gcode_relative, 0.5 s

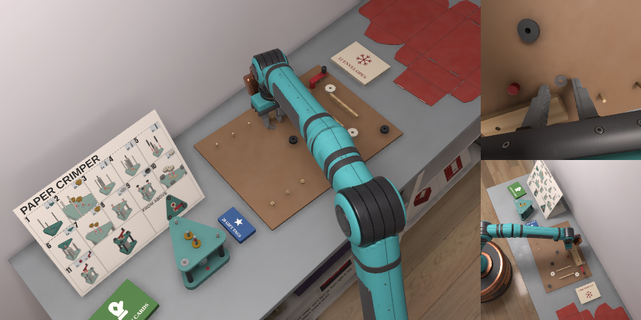R 866 0 44, 0 0 -100, -17 98 0, 32. Camera -152 376 1403, 55 -14 -82, -34 -94 -7

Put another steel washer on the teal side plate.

G91 G1 X-0.2 Y0.2 Z-12.7
